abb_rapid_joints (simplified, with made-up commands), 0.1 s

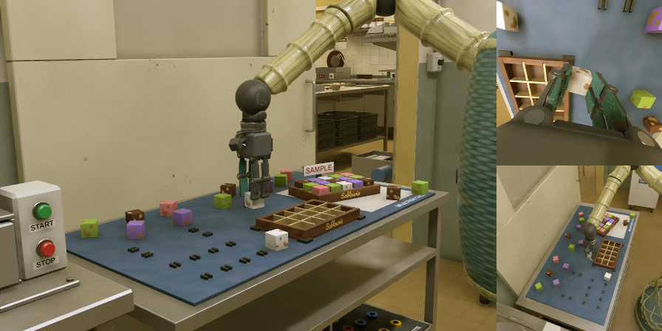R joints 127 18 47 107 -59 -55 -3, 690 0 102, 1 0 -100, 93 -37 1, 36. Torso joints 579. Camera -27 1115 427, 54 -82 -19, -84 -55 -2
MoveAbsJ [126.8,17.9,46.5,106.6,-59.4,-55.4,-2.9], v10, fine, tool0;
g_MoveTo 36.0;
Set_torso [579.2];

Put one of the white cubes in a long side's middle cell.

MoveAbsJ [130.6,17.3,42.1,109.2,-55.9,-52.3,16.2], v200, fine, tool0;
g_MoveTo 35.0;
Set_torso [577.9];
